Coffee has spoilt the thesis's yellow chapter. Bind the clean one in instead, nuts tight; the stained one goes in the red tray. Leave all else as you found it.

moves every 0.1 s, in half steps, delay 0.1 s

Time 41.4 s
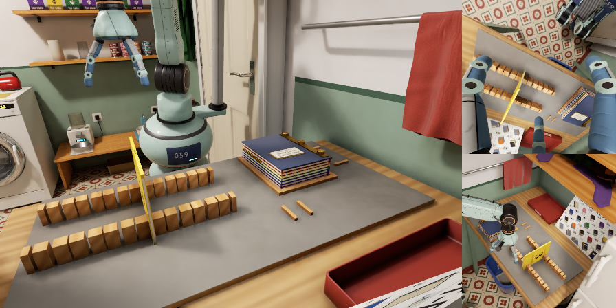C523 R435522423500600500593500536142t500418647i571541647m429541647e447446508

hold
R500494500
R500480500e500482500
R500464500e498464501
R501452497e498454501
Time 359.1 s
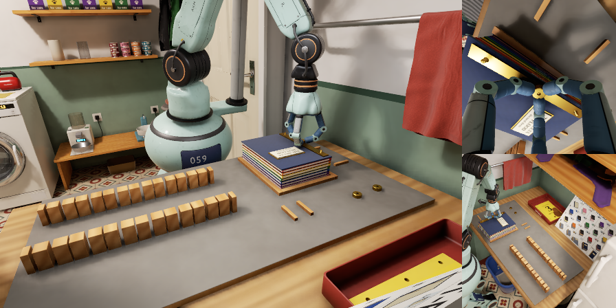C523 R549572430500600500539500408014t500485631i513507631m487508632e502440453

R498500501500618500500
R498500501500618500500
R500500500500616500500
R500500500500620500500
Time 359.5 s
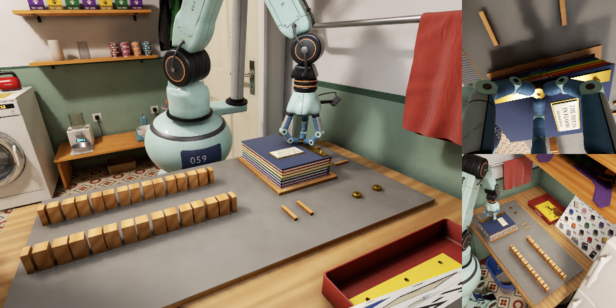C523 R549572430500600500454500411014t500485631i513507631m487507632e502440453

R500500500500620500500
R500500500500618500500
R500500500500620500500
R500500500500606500500
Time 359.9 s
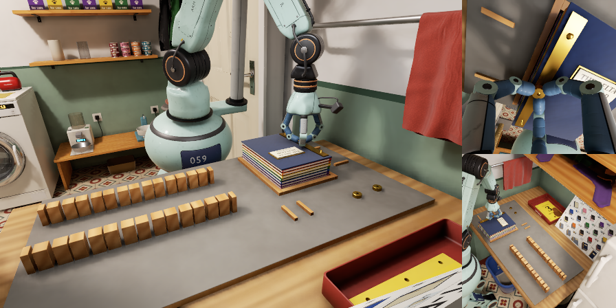C523 R549572430500600500402500481014t500485631i513507631m487507632e502440453

R500500500500560500500
hold
hold
Rt500506497i491495494m509494493
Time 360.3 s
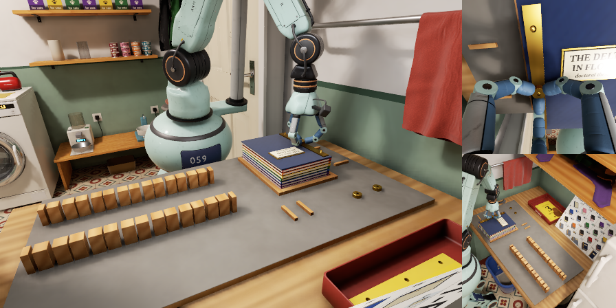C523 R549572430500600500402500518014t500485631i513507631m487507632e502440453

R500498500500502500500t500503498i496498497m504497497
R500496500t500499500i501500500m499500500
R500496500500468500500t500497500i502501500m498501500
R500498500500418500500t500497500i503502500m497502500
R500500500500390500500
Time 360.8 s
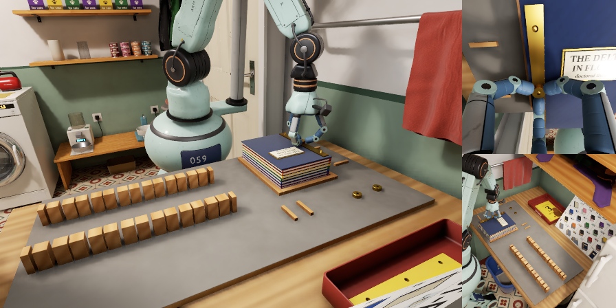C523 R549572430500600500400500509018t500483632i515508632m485508632e501440453

R500500500500380500500
R500500500500380500500t500499500m499501500
R500500500500382500500m499501500
R500500500500382500500t500499501i501501501
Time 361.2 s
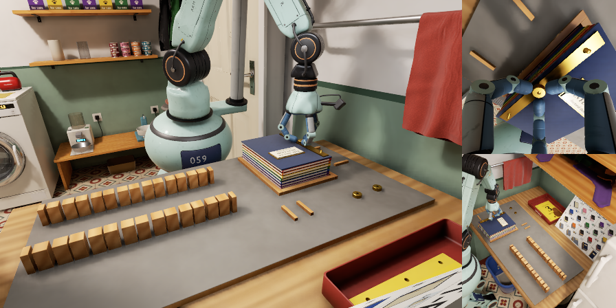C523 R549572430500600500428500430022t500481632i517509632m484510632e501440453

R500500500500384500500
R500500500500382500500
R500500500500382500500
R499500498500382500500
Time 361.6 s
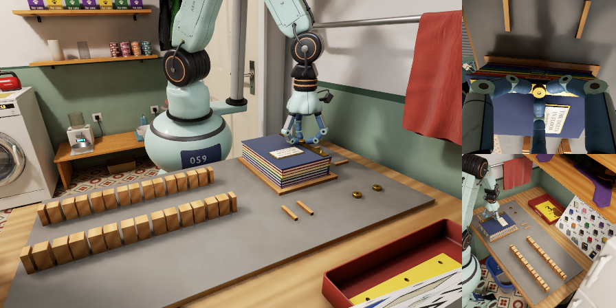C523 R549572430500600500509500400024t500480633i517510632m483510632e502440453

R499500498500382500500
R500500500500380500500
R500500500500380500500
R500500500500380500500
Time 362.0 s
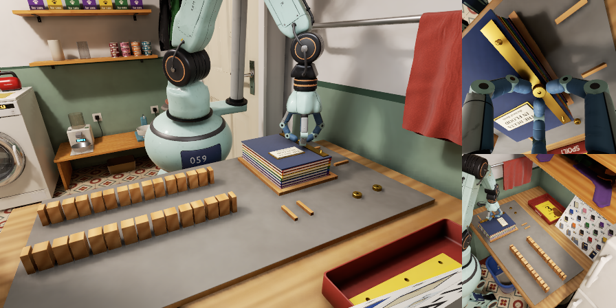C523 R549572430500600500583500444024t500480633i517510633m483510632e501440453

R500500500500382500500
R500500500500384500500
R500500500500380500500
R500500500500380500500
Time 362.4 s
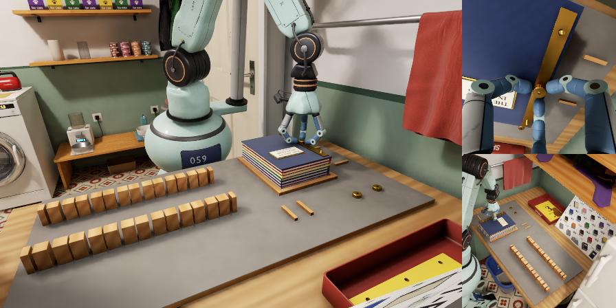C523 R549572430500600500595500530024t500480633i517510633m483510632e501440453

R500500500500380500500
R500500500498380501500
R501500502498382501500
R501500502500382500500
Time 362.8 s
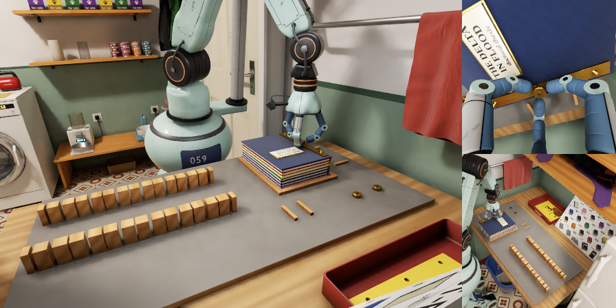C523 R549572430500600500536500593024t500480633i517510633m483510632e501440453

R500500500500382500500
R499502498500382500500
R500502500500382500500t500503500i498499500m501499500
R500502500500416500500t500505500i496498500m504497500
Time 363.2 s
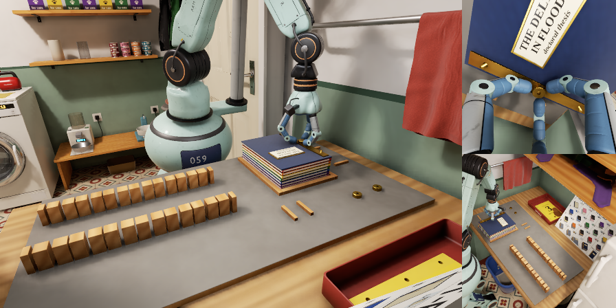C523 R549572430500600500450500587024t500480633i517510633m483510632e502440453

R500500500500464500500t500505500
Rt500504500i496497500m504498500
Rt500499500i496497500m500500501
Rt500503497i496497497m504497497
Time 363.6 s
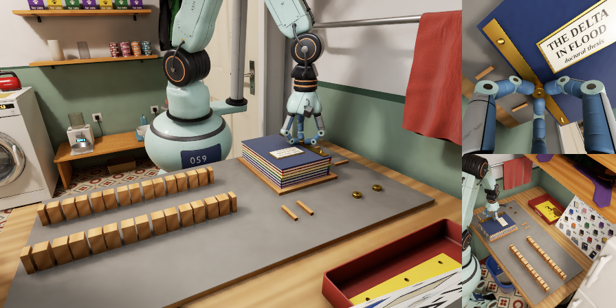C523 R549572430500600500421500562017t500484633i514508633m485508633e502440453

Rt500508494i490494492m511494492
Rt500510493i488494490m513493490
R500500500500502500500t500509494
R500500500500536500500t500508495i489494492m511493492
R500500500500582500500
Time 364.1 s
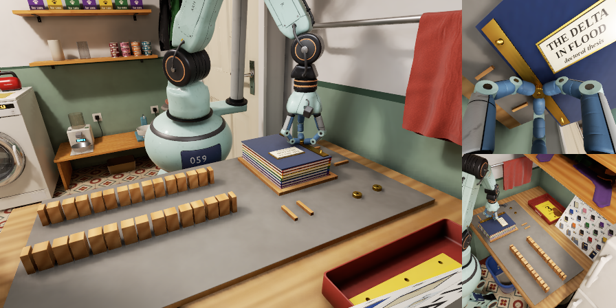C523 R549572430500600500422500562014t500485632i513507632m487508632e502440453

R500500500500610500500
R500500500500618500500t500509494i488494491m512492491
R500500500500620500500t500510493i486493489m514491489
R500500500500620500500t500512493i484492488m515490488
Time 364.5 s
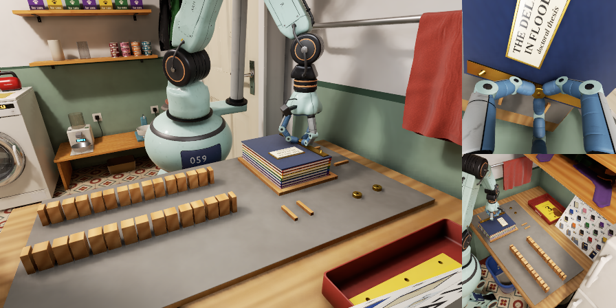C523 R549572430500600500484500599014t500485632i513507632m487508632e502440453

R500500500500618500500t500512492
R500500500500618500500
R500500500500618500500i484491487m516490487
R500500500500618500500
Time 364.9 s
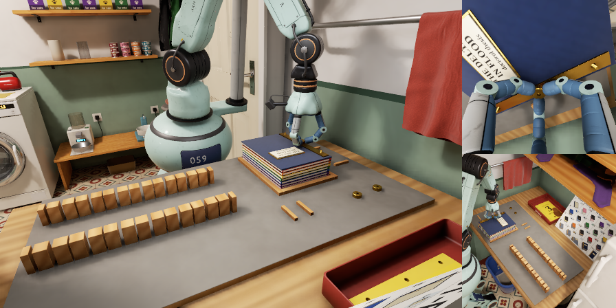C523 R549572430500600500567500575014t500485632i513507632m487508632e502440453

R499500498500618500500
R499500498500618500500
R499500498502620499500
R499500498502620499500
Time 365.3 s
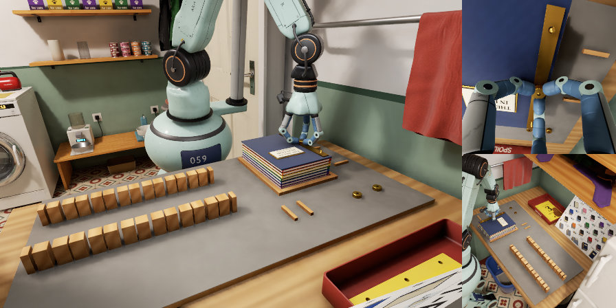C523 R549572430500600499600500495014t500485632i513507632m487508632e502440453

R499500498500620500500
R500500500500618500500
R500500500500620500500
R497500499500618500500
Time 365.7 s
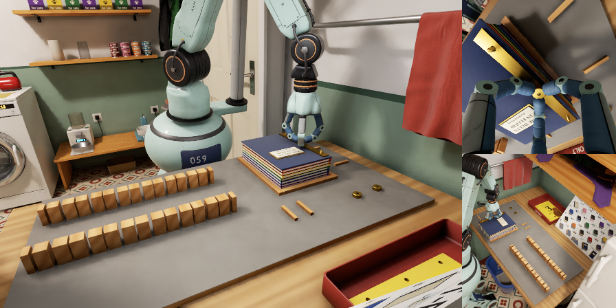C523 R549572430500600500559500419014t500485632i513507632m487508632e502440453

R497500499500618500500
R498500501500620500500
R498500501500620500500t500511493i483492487m515489488
R498500501500620500500
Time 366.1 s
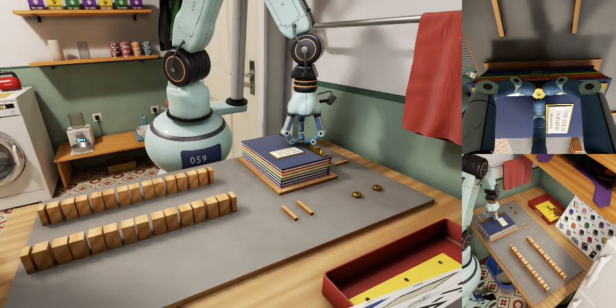C523 R549572430500600500475500403014t500485632i513507632m487508632e502440453

R498500501500620500500
R498500501500620500500
R498500501500620500500
R498500501500616500500
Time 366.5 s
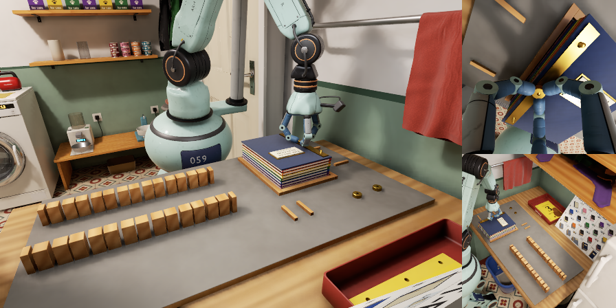C523 R549572430500600500408500460014t500485632i513507632m487508632e502440453

R500500500500584500500
R500500500500538500500
Rt500510494i485493489m513490489
Rt500511492i484492487m515489487
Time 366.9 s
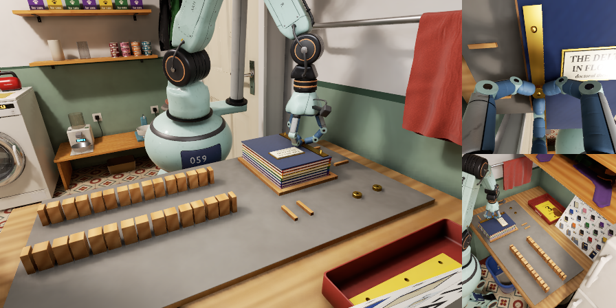C523 R549572430500600500402500518014t500485632i513507632m487508632e502440453

Rt500510493i485493488m514490488
Rt500505497i493497495m507495495
Rt500499500i500500501m500500501
Rt500497500i502501500m498501500
Rt500495500i504502500m496502500
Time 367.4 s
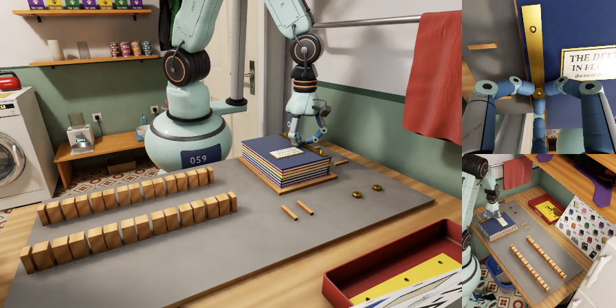C523 R549572430500600500402500518016t500484632i514507633m486508632e502440453

Rt500493500i506504499m494504499
Ri506504500m494503500
Rt500497500i504503500m497502500
Ri501501501m499501501
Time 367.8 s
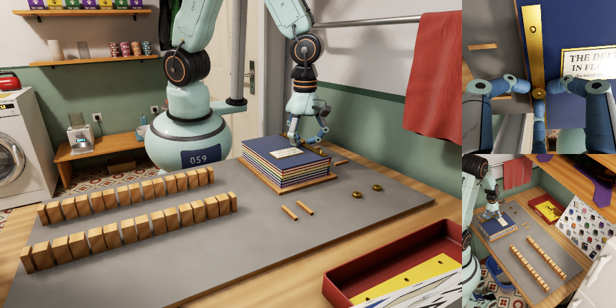C523 R549572430500600500402500518030t500477632i519511632m480511632e502440453

R500488500m500500501
R500470500
R506464487500480500500
R514470469500450500500
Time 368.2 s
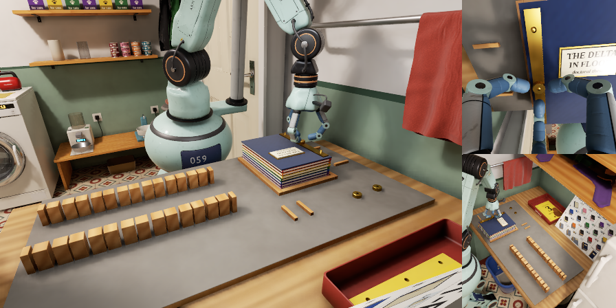C523 R549568429500600500401500517031t500477632i520512633m480512633e500439454

R522484453500424500500
R529494443500408500500
R530500439500400500500
R528500440500400500500
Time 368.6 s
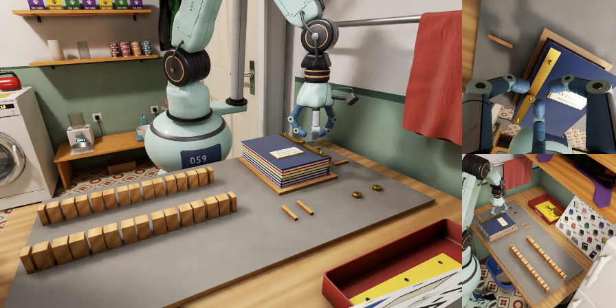C523 R554565419500600500409500459030t500477632i520512633m480512633e501440451

R529500437499398498500
R531500438499400498500
R530500439497400499500
R528500440498400501500
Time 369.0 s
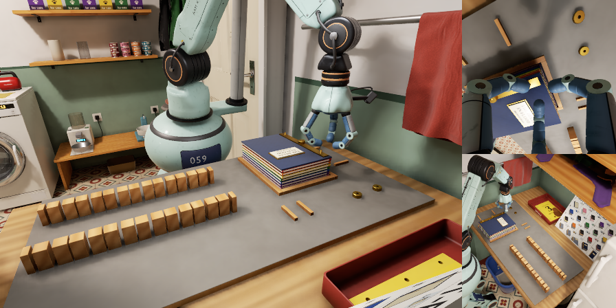C523 R560565406500600501461501408030t500477632i520512633m480512633e506446445

R530500439500398500500
R530502439499400498500
R529504441499398498500
R525508449497400499500
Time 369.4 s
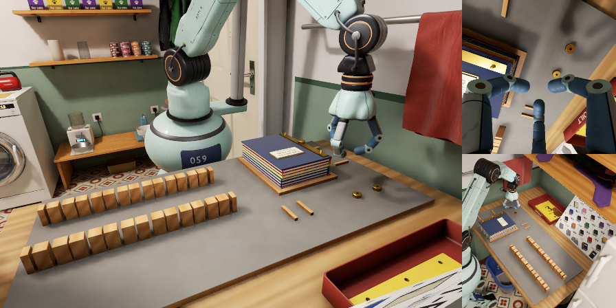C523 R566565392500600501536501407030t500477632i520512633m480512633e510453438

R520526458497424499500
R515548468500456500500
R510554481500480500500
R504544494
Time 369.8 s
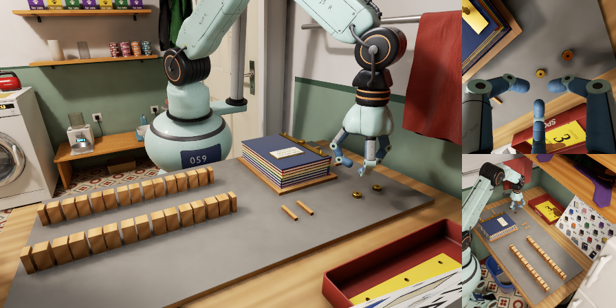C523 R570573384500600501575501434030t500477632i520512633m480512633e515461432

R500526500
R498510501
R500502500
hold
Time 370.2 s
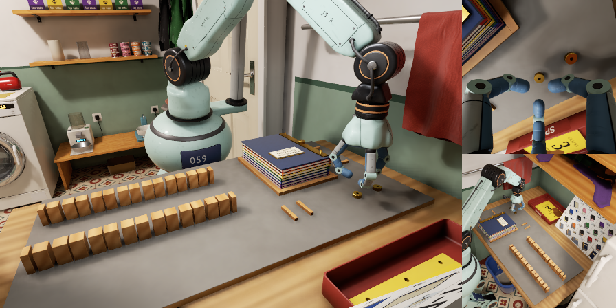C523 R570577383500600500576500435030t500477632i520512633m480512633e517465430

hold
R500512500
R500530500
R500538500
R502538499
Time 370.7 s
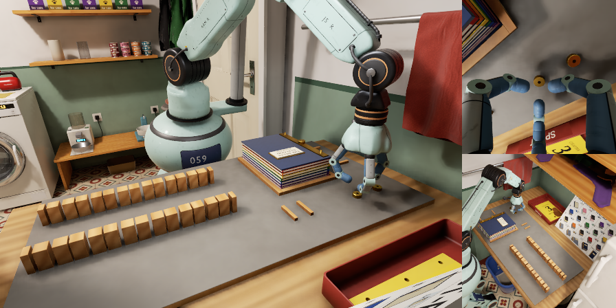C523 R570582383500600500576500434030t500477632i520512633m480512633e518466429

R500534500
R500528500
R500516500
hold
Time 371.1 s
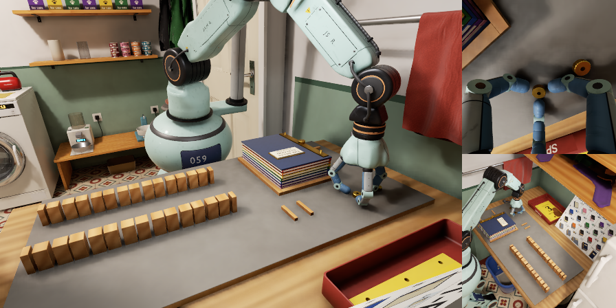C523 R571588383500600500576500434030t500477632i520511633m480511632e520470428

hold
Rt500505500i496498500m504498500
hold
Ri496498500m504498500
Rt500503500i496498500m504498500
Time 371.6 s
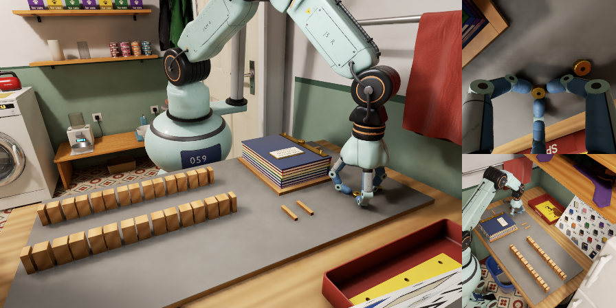C523 R571588383500600500576500434025t500480632i518510632m482510632e520470427

Rt500503500i496498500m504498500
Rt500503500i496498500m504498500
Rt500504500i496497500m504498500
Rt500499500i499499500m501499500
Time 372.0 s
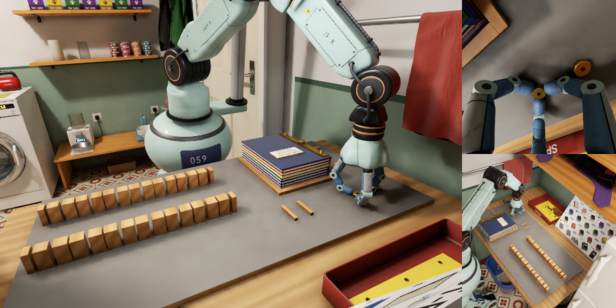C523 R571588383500600500576500434018t500483632i514509633m486508632e520470427

Rt500501498i496498497m503498497
Rt500503497i494496495m506496495
Rt500505497i493496495m507496495
Rm506497497
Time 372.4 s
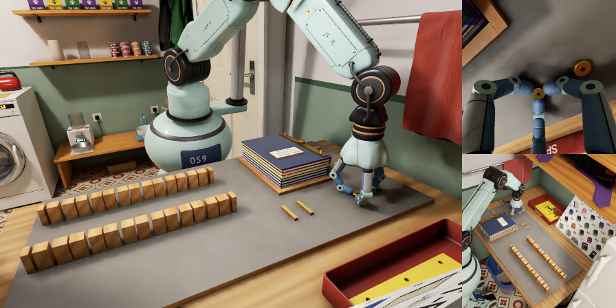C523 R571588383500600500576500434016t500483632i513508632m486508632e520470427

Ri494497497
hold
hold
R500482500
